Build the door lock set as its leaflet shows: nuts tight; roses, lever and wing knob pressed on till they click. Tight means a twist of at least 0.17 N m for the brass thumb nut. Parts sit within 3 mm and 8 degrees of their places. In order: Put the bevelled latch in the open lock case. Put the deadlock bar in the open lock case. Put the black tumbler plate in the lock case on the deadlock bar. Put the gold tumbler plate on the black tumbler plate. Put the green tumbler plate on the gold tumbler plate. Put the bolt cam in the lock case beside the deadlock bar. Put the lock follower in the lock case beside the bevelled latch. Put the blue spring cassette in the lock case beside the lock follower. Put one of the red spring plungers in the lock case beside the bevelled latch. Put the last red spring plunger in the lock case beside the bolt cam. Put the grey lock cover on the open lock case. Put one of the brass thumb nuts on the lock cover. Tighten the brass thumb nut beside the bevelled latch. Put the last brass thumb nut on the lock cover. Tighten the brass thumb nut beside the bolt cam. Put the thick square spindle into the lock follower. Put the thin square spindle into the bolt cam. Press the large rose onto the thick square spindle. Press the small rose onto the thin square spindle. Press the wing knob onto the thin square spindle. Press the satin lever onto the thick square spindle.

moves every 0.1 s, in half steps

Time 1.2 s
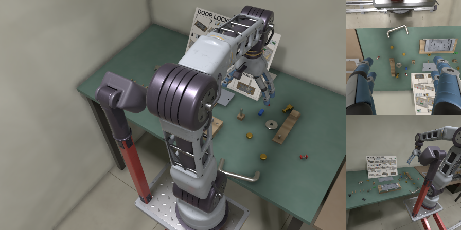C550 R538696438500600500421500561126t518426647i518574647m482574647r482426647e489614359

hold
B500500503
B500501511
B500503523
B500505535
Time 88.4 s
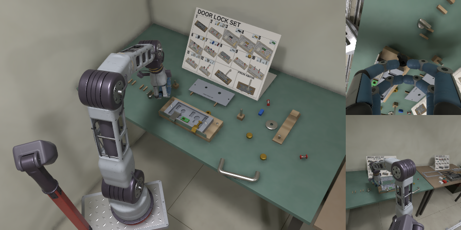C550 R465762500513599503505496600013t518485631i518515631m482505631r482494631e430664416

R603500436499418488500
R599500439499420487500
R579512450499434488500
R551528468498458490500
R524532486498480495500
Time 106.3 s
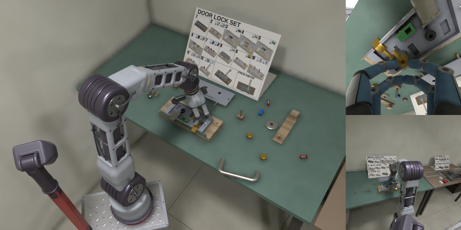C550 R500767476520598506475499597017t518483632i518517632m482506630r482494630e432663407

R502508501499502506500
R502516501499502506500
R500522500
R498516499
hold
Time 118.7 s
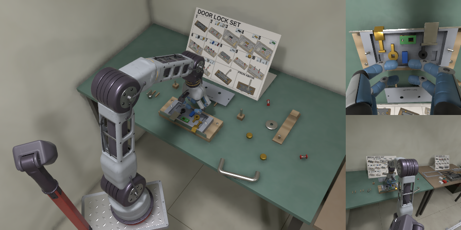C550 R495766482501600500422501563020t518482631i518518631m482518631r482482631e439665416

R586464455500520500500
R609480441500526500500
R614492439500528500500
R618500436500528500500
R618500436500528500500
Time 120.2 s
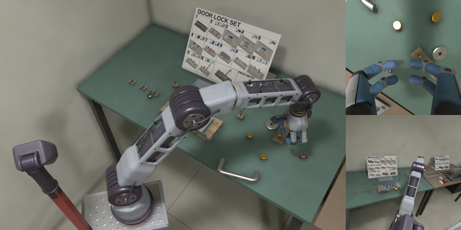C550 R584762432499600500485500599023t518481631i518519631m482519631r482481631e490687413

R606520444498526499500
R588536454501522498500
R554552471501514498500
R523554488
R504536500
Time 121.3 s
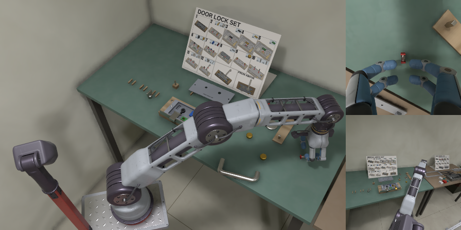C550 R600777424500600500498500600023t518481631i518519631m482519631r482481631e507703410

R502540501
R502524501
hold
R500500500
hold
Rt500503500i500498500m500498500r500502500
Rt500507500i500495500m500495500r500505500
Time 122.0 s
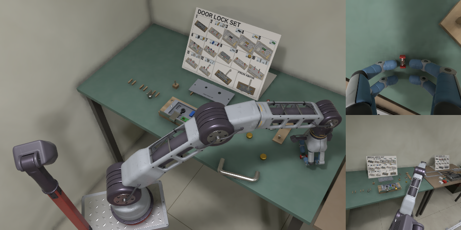C550 R600783424500600500498500600022t518481631i518519631m482519631r482481631e508704410

Ri500495500r500505500
Ri500494500m500495500r500505500
Rt500502500i500494500m500495500r500505500
Rt500502500i500494500m500495500r500505500
Rt500503500i500494500m500495500r500505500
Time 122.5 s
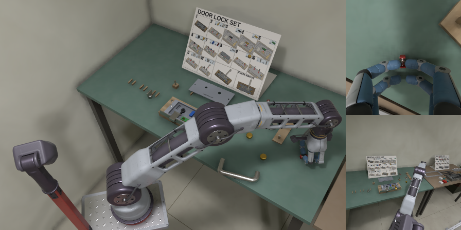C550 R600783424500600500498500600006t518488631i518511631m482511631r482488631e507704410

Rt500504500i500494500m500495500r500505500
Rt500499500i500499499m500495500r500505500
Rt500501498i500497497m500499499r500501499
Rt500503497i500493495m500497497r500503497
Rt500506497i500492496m500495496r500505496
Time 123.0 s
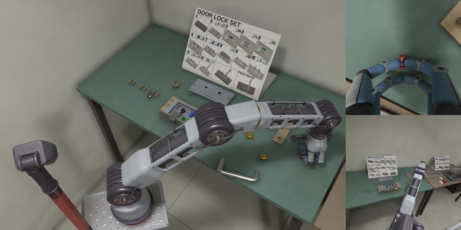C550 R600783424500600500498500600005t518488631i518509631m482507630r482493630e508704410

hold
hold
hold
R500474500
R500446500
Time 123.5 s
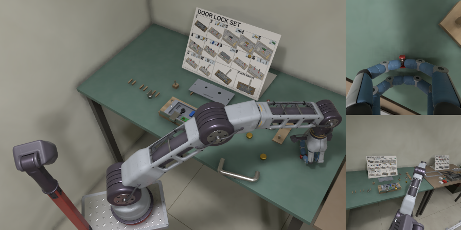C550 R600781424500600500498500600005t518488631i518510632m482506629r482494629e507704410

R491414505500498500500
R477404512500494500500
R443424530500484500500
R411462548500474500500
R392486557500470500500
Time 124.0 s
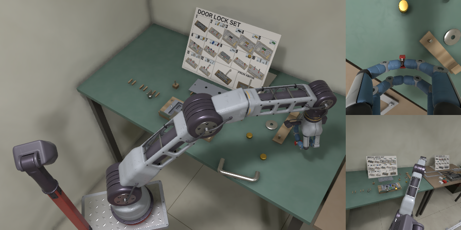C550 R592763429500600500490500599005t518488631i518510632m482506629r482494629e496692412

R387496557499470502500
R387500557499470502500
R388500560500470500500
R389498558502470501500
R389500558501470503500
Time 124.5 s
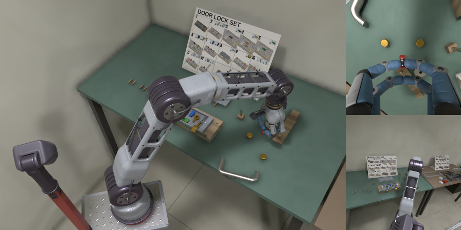C550 R561762446501600500461500592005t518488631i518510632m482506629r482494629e474676415

R389500558501470503500
R389500558500470500500
R389500558500470500500
R387500557501470503500
R389500558501468503500
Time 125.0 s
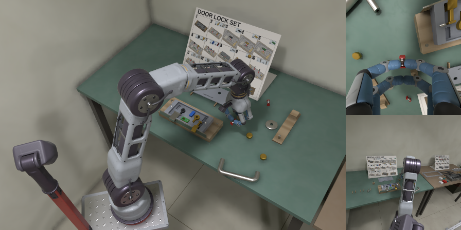C550 R532763461501600500438500578005t518488631i518510632m482506629r482494629e455669415

R390500556502470501500
R394502556500470500500
R404504549501474503500
R432522536501482503500
R463536519502490501500
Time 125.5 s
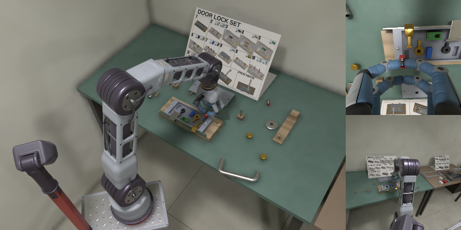C550 R508763474500600500422500562005t518489631i518510632m482506629r482494629e443665414

R486530507
hold
hold
hold
hold
R502506501499502502500
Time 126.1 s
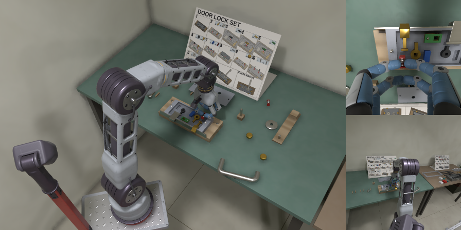C550 R505768475500600501420500560005t518489631i518510632m482506629r482494629e443666415

R503514499497504503500
R503520499
R500520500
hold
R500504500
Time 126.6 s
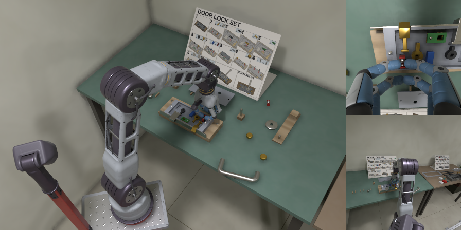C550 R506772475499600499421499562005t518489631i518510632m482506629r482494629e445666417

hold
hold
R500502500
R500504500
R500506500
R500506500
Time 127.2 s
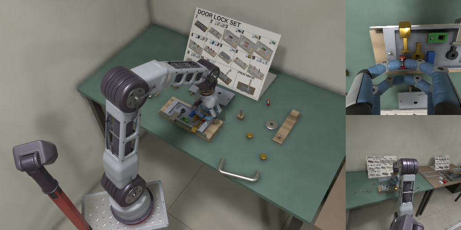C550 R506772475499600500421499561005t518489631i518510632m482506629r482494629e445667417

R500506500
hold
hold
Rt500504497i500493496m500497498r500503498
R500502500t500501500i500498499m500499500r500501500
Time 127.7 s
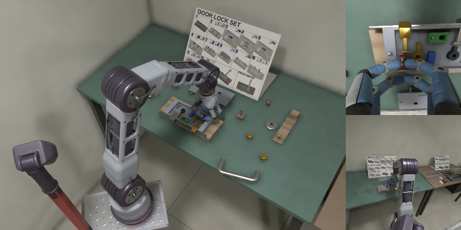C550 R506773475499600499421500562005t518489631i518510632m482506629r482494629e445667417

Rt500499500i500501500m500501500r500499500
hold
Rt500498501i500501500m500501500r500499500
Rt500497501i500502500m500501500r500499500
Rt500495501i500504500m500503500r500497500
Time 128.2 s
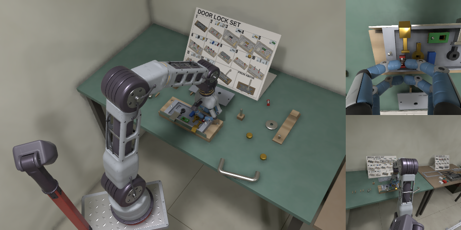C550 R506773475499600499421500562007t518489630i518511632m482508630r482492630e445667417

Rt500492500i500506499m500507500r500493500
Ri500504499
Rt500495501i500502499m500505501r500495501
hold
Rt501498501
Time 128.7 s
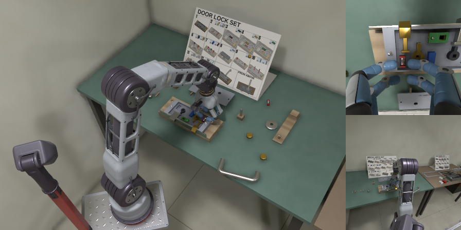C550 R506773475499600499421500562019t519481630i518516631m482515630r482485630e445667417

Rt501499501
hold
Rt500500501
R500496500t500498501i500502499m500503500r500497500
R504474502500502500500t500493501i500506499m500507500r500493500
R514452504500506500500t500491501i500509500m500510500r500490500
R548446515501520498500t500494500i500508500m500509500
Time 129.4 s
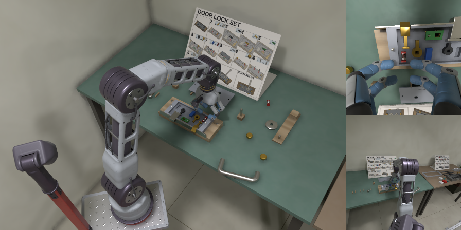C550 R507768475499600499422500563029t519475631i518521630m482521630r482479631e444666416

R585458524500534500500t500499499r500495500
R613478532500544500500
R623492534500550500500
R626500536499552497500
R626502536499550497500
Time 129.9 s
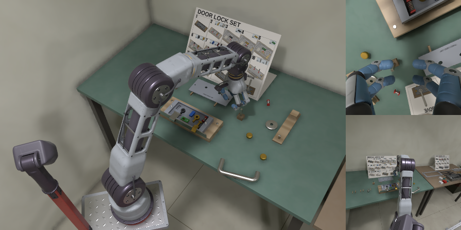C550 R537762484499600499455500590035t519474630i518526630m482526630r482474631e462674427

R625502538501550498500
R626500536501550498500
R624500535501550498500
R623504534501550498500
R611520531501546498500
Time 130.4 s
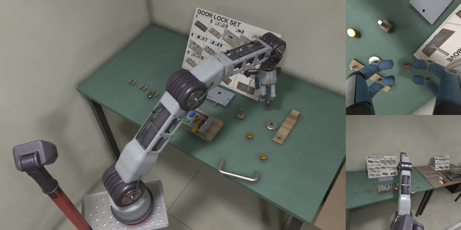C550 R569763492499600500499500600035t519474630i518526630m482526630r482474631e488695439

R591536527501536498500
R555550518501522498500
R525552509
R506534501501502498500
hold
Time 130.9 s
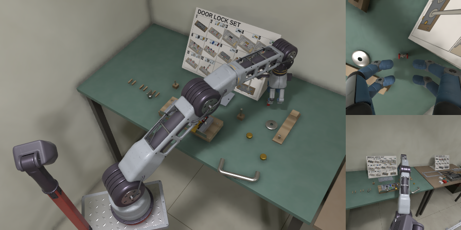C550 R579773495500600500513500599035t519474630i518526630m482526630r482474631e499711445

hold
hold
R499520502
R499540502
R500548500
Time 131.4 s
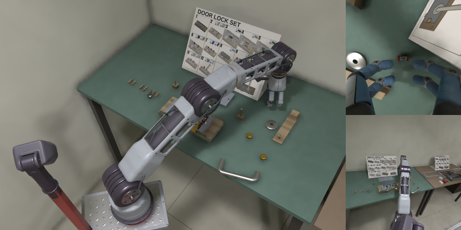C550 R579778495500600500512500599035t519474630i518526630m482526630r482474631e499711445

R500540500
R500526500
hold
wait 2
Rt500503500i500498500m500498500r500502500
Rt500506500i500495500m500495500r500505500
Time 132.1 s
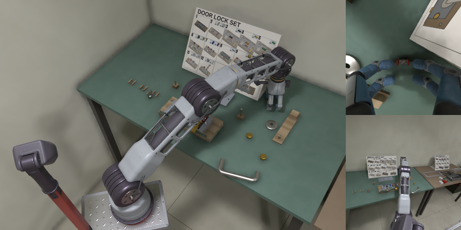C550 R579783495500600500512500599035t519475630i518525630m482526630r482475631e499711445

Rt500509500i500492500m500492500r500509500
Rt500510500i500490500m500490500r500511500
Rt500508500i500489500m500489500r500511500
Rt500498500i500499500m500495500r500505500
Rt499494499i500500499m500495500r500504500
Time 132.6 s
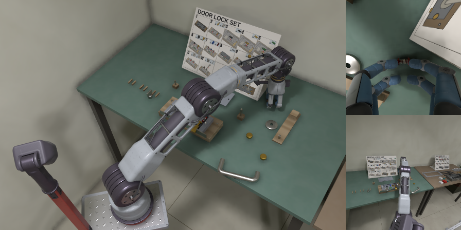C550 R579782495500600500512500599020t519483632i518518632m482514631r482488631e499711445

Rt499499498i500496498m500499499r500502499
Rt500504498i500492497m500495497r500506497
Rt500506498i500491497m500495497r500506497
Rt500506498i500492497m500495498
Ri500491496r500503499
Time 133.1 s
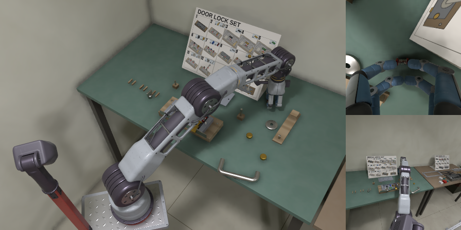C550 R579783495500600500512500599020t518480631i518516631m482509628r482493628e499711445

hold
hold
R500474500
R500444500
R500414500
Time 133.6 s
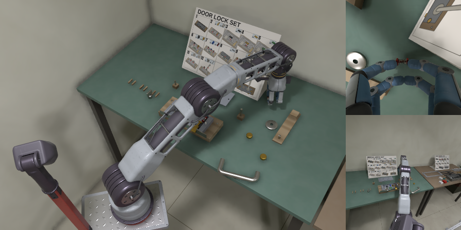C550 R579775495500600500512500599020t518481631i518516631m482508628r482494628e499710445

R495408496498502499500
R477428477
R452460461500504500500
R421484465500508500500
R398496483500514500500
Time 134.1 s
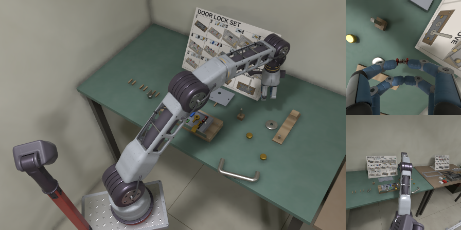C550 R567762489501600500517500599020t518481631i518516631m482508628r482494628e490696439

R382500496500518500500
R374500497500520500500
R370500497499520502500
R370500497501520503500
R370500497501520503500
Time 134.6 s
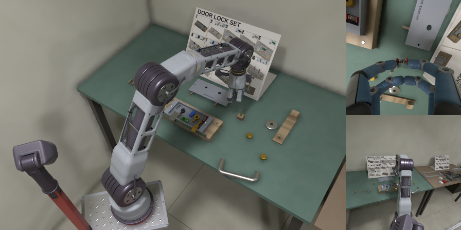C550 R535763489501600501534499594020t518481631i518516631m482508628r482494628e466677431

R370500497500520500500
R372500498500520500500
R372498498499520502500
R372500498501520503500
R372500498501520503500
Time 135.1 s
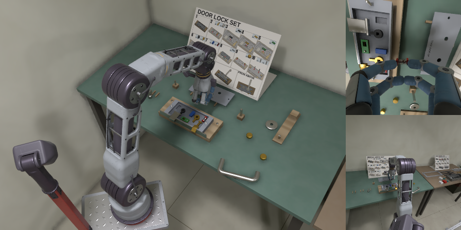C550 R505763489501600501549499587020t518481631i518516631m482508628r482494628e445667421

R376500498499520502500
R387504498499518502500
R420520498502514501500
R455534498502508501500
R482528501
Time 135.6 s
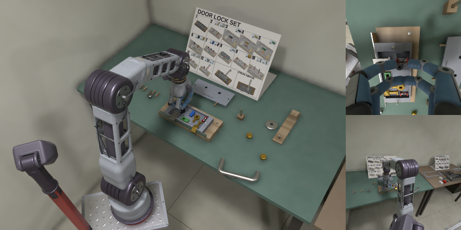C550 R480767489501600501561499579020t518481631i518516631m482508628r482494628e435664414

R495512502499500502500
R500502500
hold
R500502500
R500514500
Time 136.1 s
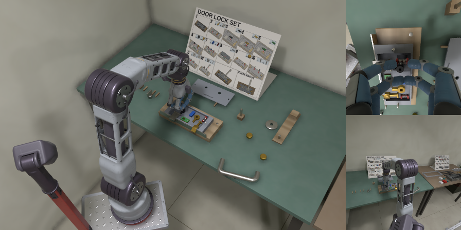C550 R480768489500600501561499579020t518481631i518516631m482508628r482494628e435664415

R498526499
R498522499
hold
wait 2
R500500500t500506497i500492497
R500502500
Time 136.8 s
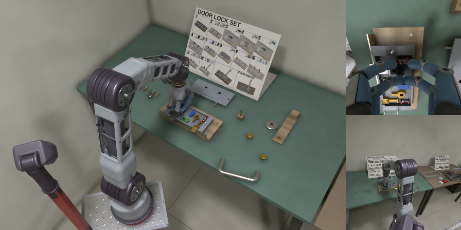C550 R479772489500600501561499580020t518481631i518516631m482508628r482494628e436665416

R500506500
R500508500
hold
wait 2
Rt500503499i500496498m500499500r500501500
Rt500499500i500499500m500499500r500501500
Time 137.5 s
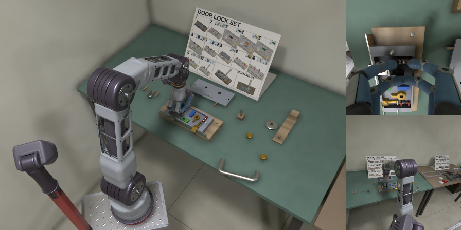C550 R479773489500600501561499580019t518481631i518516632m482508628r482494628e436665417

Ri500501500m500501500r500499500
hold
Rt500499500i500503500m500504500r500496500
Rt500497499i500505499m500509501r500489501
Rt500495500i500507499m500512502r500486502
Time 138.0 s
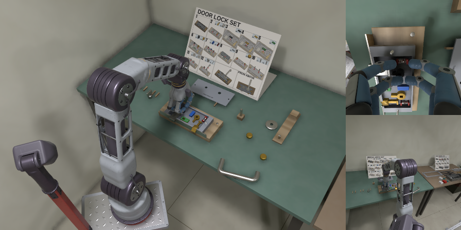C550 R479773489500600501561499580023t518479631i518519631m482512628r482490629e436665417

Rt500497500i500505499m500510502r500488502
Rt501500500i500502500
Rt500501500m500503501
hold
hold
Rm500501500
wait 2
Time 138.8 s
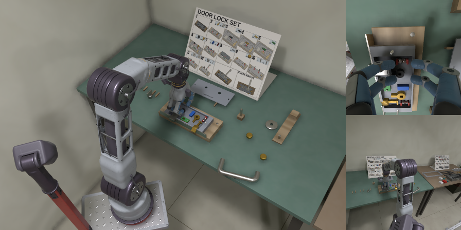C550 R479773489500600501561499580030t518477631i518523631m482522631r482478630e436665417

R502482501t500497500i500503500m500503500r500496500
R503464503t500494500i500506500m500507500r500493500
R509454508t500491501i500509501m500510501r500490501
R518458514t500490505i500511505m500511505r500489505
R527470523t500489510i500512510m500511510r500488510
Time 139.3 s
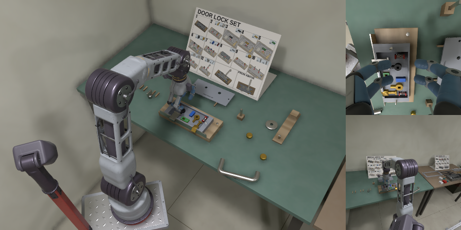C550 R481765490500600501561499580047t518468633i518531633m482532632r482469632e435665416

R533484530t500490512i500512513m500508512r500492512
R536494531499498502500t500491510i500511510m500511511r500489511
R538498532t500491506i500510506m500511507r500489507
R538500532t501490502i500510502m500512503r500488503
R537500534t501489501i500510501m500511501r500489501
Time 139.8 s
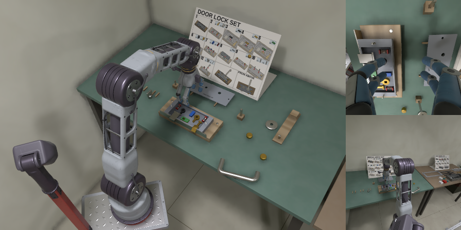C550 R491762498499600501560500580082t518452647i518550647m482549647r482450647e442667424

R538500532t500491500i500508500m500508500r500492500
R538500532t500494500
R538500532499498497500
R537500534
R538500532
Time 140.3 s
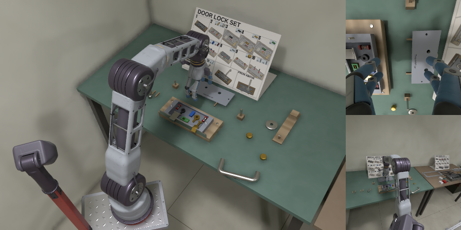C550 R500762507500600500559500581099t519443647i518557647m482557647r482443647e448672432

R538500532
R538502532
R537504534
R537512534
R535524531500498500500
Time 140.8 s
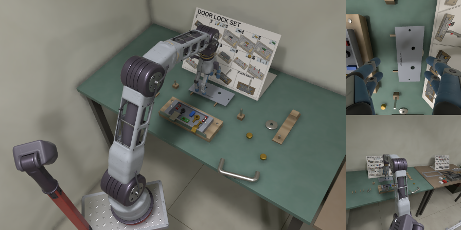C550 R510763515500600500559500581099t519442647i518557647m482557647r482443647e456677441

R524540519
R511546509
R503532503
R500512500
hold
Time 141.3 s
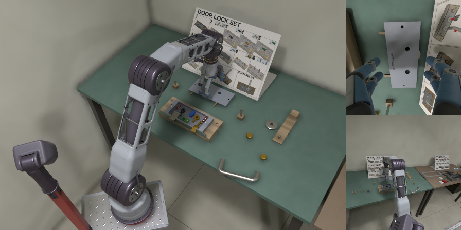C550 R514771518500600500559500581099t519442647i518557647m482557647r482443647e459681445

hold
R502520501
R502540501
R502548501
R500540500
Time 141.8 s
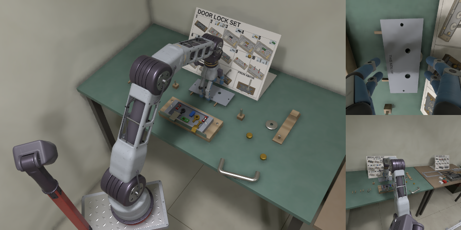C550 R514777518500600500559500581099t519442647i518557647m482557647r482443647e461682447

R500526500
hold
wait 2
Rt500505500i500496500m500498500r500503500
Rt500509500i500493500m500494500r500506500
Rt500511500i500490500m500491500r500509500
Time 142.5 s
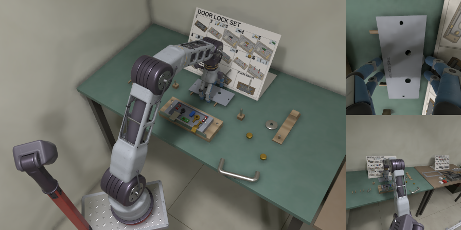C550 R514781518500600500559500581092t519447647i518554647m482555647r482445647e461683447

Rt500509500i500489500m500489500r500511500
Rt500494500i500488495m500489496r500511495
Rt500497500i500495500m500496500r500504500
Rt500507500i500485500m500487500r500515500
Rt500518499i500475499m500475499r500528499
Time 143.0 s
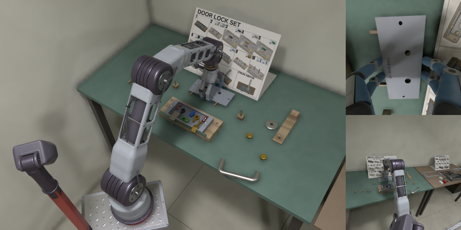C550 R514781518500600500559500581082t519449647i518547645m482547646r482450646e461683447

Rt500519499i500470497m500471497r500533497
hold
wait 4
R500476500
R499446497
R489418484502502501500
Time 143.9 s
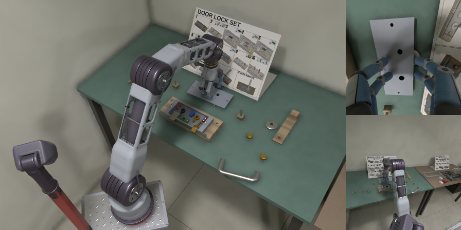C550 R514776518500600500559500581045t519464646i518525644m482526645r482474644e460682446

R479410469t500512497i500487490m500486492r500513492
R459434438500502500500m500492493
R443472411500502500500t500490496i500524500m500522499r500477499
R433492398500504500500t500487500i500515497m500514495r500486496
R434498401500504500500t500498495i500511494m500510493r500490493
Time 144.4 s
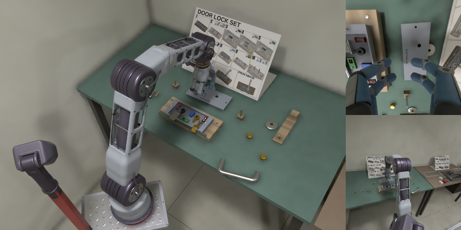C550 R503762501500600501560499580048t519464643i518528639m482528639r482472639e448670429

R449506423t500505488i500503492m500503492r500497492
R464510447t500502491i500507499m500507499r500493499
R483508473t500494500i500510506m500510506r500490506
Rt500491507i500507508m500508508r500492508
R500502500i500506507m500507507r500494507
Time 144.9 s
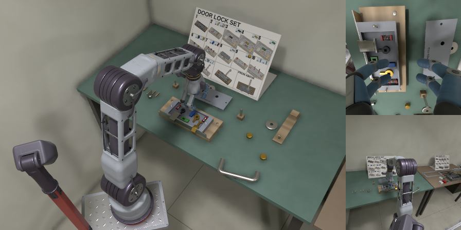C550 R495764489500600501561499579058t519463638i518537637m482537638r482463637e440666418

R499500502500502500500
Rt500497502i500502502
hold
Rt500502498i500499499m500499499r500501499
R505496504t500500502i500503504m500502504r500497504
